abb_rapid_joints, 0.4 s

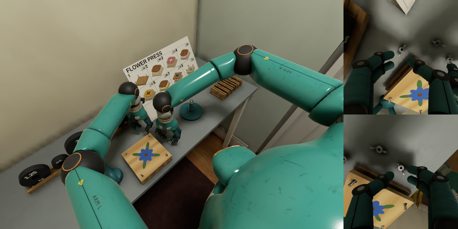R joints 96 27 -90 86 -90 73 35, 440 22 854, 0 0 -100, -72 -70 1, 25, tips 0 -22 146, 12 20 147, -12 20 146. L joints 81 33 -66 67 -102 87 -90, 555 99 863, -1 1 -100, -76 -65 0, 25, tips 0 22 145, 12 -20 146, -12 -20 146. Torso joints 478. Base. Camera 99 184 1483, 55 -30 -78, -56 -83 -7
T_ROB_R: MoveAbsJ [96.1,26.7,-90.3,86.1,-89.5,72.6,34.8], vmax, fine, tool0;
T_ROB_R: g_MoveTo 24.9;
T_ROB_R: Set_thumb [0.0,-21.7,145.5];
T_ROB_R: Set_index [11.5,20.1,146.7];
T_ROB_R: Set_middle [-11.5,20.4,146.5];
T_ROB_L: MoveAbsJ [81.5,32.7,-66.4,67.2,-102.0,87.4,-90.2], vmax, fine, tool0;
T_ROB_L: g_MoveTo 25.0;
T_ROB_L: Set_thumb [0.0,21.7,145.4];
T_ROB_L: Set_index [11.5,-20.4,146.5];
T_ROB_L: Set_middle [-11.5,-20.4,146.5];
Set_torso [478.0];
Set_base [0.0,0.0,0.0];

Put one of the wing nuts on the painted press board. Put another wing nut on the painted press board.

T_ROB_R: MoveAbsJ [96.0,26.7,-90.3,86.1,-89.5,72.6,34.7], vmax, fine, tool0;
T_ROB_R: g_MoveTo 25.0;
T_ROB_R: Set_thumb [0.0,-22.4,145.2];
T_ROB_R: Set_index [11.5,20.4,146.8];
T_ROB_R: Set_middle [-11.5,20.1,146.8];
T_ROB_L: MoveAbsJ [81.2,31.8,-66.8,66.1,-102.5,86.4,-90.3], vmax, fine, tool0;
T_ROB_L: g_MoveTo 25.2;
T_ROB_L: Set_thumb [0.0,21.2,145.5];
T_ROB_L: Set_index [11.5,-20.8,146.9];
T_ROB_L: Set_middle [-11.5,-20.8,146.8];
Set_base [-0.2,0.0,0.0];
